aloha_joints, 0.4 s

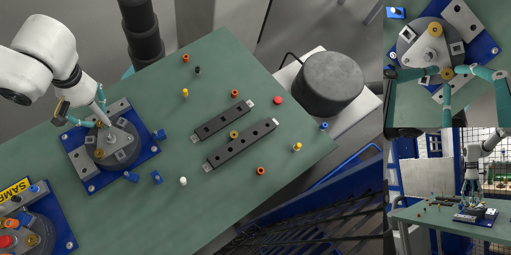R joints 78 109 -103 123 -101 67 26, 228 -459 96, 0 0 -100, -99 17 0, 32, tips 0 -23 199, 19 11 200, -20 11 199. Torso joints 481. Base. Camera 593 -598 742, -21 35 -91, 86 51 -1
[1.357, 1.901, -1.802, 2.153, -1.767, 1.174, 0.458, 0.19, 0.000, -0.023, 0.199, 0.019, 0.011, 0.200, -0.020, 0.011, 0.199, 0.481, 0.000, 0.000, 0.000]

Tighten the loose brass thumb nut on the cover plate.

[1.270, 1.896, -1.738, 2.148, -1.746, 1.141, -0.559, 0.19, 0.000, -0.022, 0.199, 0.019, 0.011, 0.200, -0.020, 0.011, 0.199, 0.481, 0.000, 0.000, 0.000]
